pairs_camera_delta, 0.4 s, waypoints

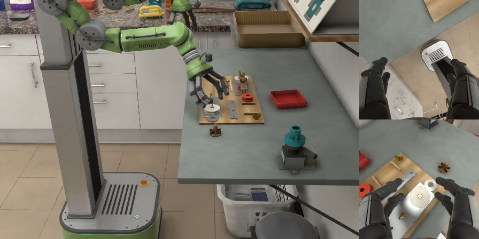R 121 -74 1500, 48 87 -8, -74 35 -58, 69, tips 18 -43 146, 18 42 147, -18 43 146, -18 -43 146. L 12 -377 1858, 3 89 46, -57 40 -72, 126, tips 18 74 147, 18 -74 147, -18 -74 147, -18 74 147. Base. Camera 726, -3 -88 -48

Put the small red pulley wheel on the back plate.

R: position x=+59 y=-52 z=+20 rotation rx=-0.4 ry=+0.7 rz=+1.0 grip=+1 thumb thumb_x=+0 thumb_y=+0 thumb_z=+0 index index_x=+0 index_y=+0 index_z=+0 middle middle_x=+0 middle_y=+0 middle_z=+0 ring ring_x=+0 ring_y=+0 ring_z=+0 | L: position x=+0 y=+0 z=+0 | base forward=+0 left=+0 turn_left=+0.0
